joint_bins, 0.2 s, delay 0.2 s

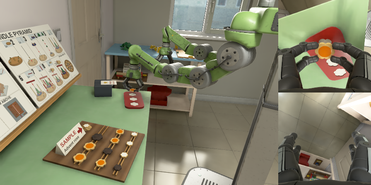R joints 14 24 73 16 121 147 53, 594 -330 130, 0 0 -100, 60 80 0, 126, tips 18 -74 147, 18 74 147, -18 74 147, -18 -74 147. L joints -17 43 24 37 131 132 157, 647 26 37, 0 1 -100, -99 -14 -1, 28, tips 18 23 130, 18 -21 130, -18 -21 131, -18 22 131. Torso joints 613. Base. Camera 25 1065 566, 44 -80 -41, -86 -50 5

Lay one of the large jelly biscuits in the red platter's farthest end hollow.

128 128 128 128 128 128 128 255 128 128 128 128 128 128 128 128 128 128 128 128 128 129 121 129 133 120 134 26 128 128 128 128 128 128 128 128 128 128 128 128 128 128 128 128
